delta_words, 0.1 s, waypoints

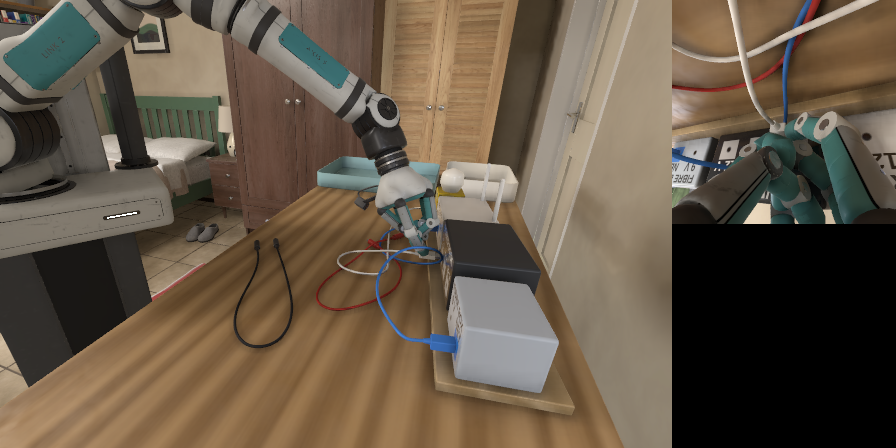R 160 275 526, 35 86 -38, 93 -37 2, 24, tips 0 32 89, 11 0 143, -3 -11 124, 8 -14 107, -13 -2 145. Base. Camera 1162, 0 40 92, 100 -1 0

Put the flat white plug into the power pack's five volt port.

R right 5 near 1 tipaway 0 open 7t500496511i482500488m490494484r504497487l517502488 B500501500
